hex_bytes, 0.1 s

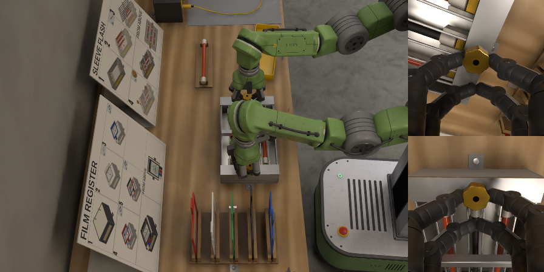R 78 1270 948, 0 100 0, 100 0 2, 21, tips 19 -18 147, 18 19 147, -18 6 142, -18 -6 142. L 57 1270 712, 0 100 0, 31 0 -95, 22, tips 18 18 146, 18 -20 147, -18 -6 142, -18 6 142. Base. Camera 1349, -4 84 54, 100 4 0

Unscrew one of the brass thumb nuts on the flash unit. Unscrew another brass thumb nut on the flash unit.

8068317FB7FA804551F25800800800800800800800800800800800800806829800800807534F09800800800800800800800800800800800800800800800
